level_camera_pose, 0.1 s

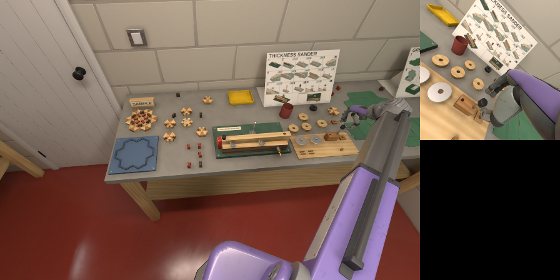R 658 698 631, 0 100 0, -9 0 100, 32, tips 15 24 122, 23 71 123, 6 71 123, -8 31 78, -18 32 70. Base. Camera 828, 0 80 60, 100 0 0
R664674408500600500491500600032t500500500i500500500m500500500r500500500l500500500 B500500500

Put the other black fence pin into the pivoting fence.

R664678408500600500491500600032r500500499l500500501
